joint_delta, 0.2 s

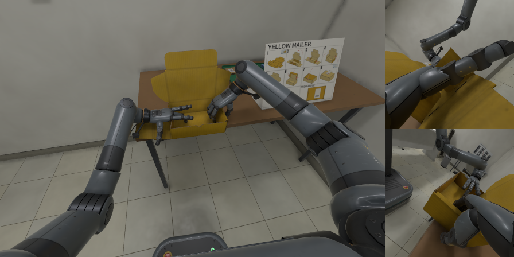R joints 51 48 -37 77 99 -87 -69, 607 -197 772, 0 0 -100, -15 99 0, 42, tips 17 19 123, 26 78 124, 6 76 125, -15 75 121. L joints 30 9 -4 80 80 -81 -74, 600 6 744, 11 -57 -81, 3 82 -57, 96, tips 123 0 32, 33 -138 101, 6 -89 130, -22 -150 90. Torso joints 506. Base. Head -7 49. Camera 124 -9 1259, 66 -8 -75, -12 -99 0

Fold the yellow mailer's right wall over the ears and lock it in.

R504495498489499498496498t500499500i500498500m500499500r500500500 L503499492479489503493499t500500500i501495494m500501500r500503504 T499 B500500500
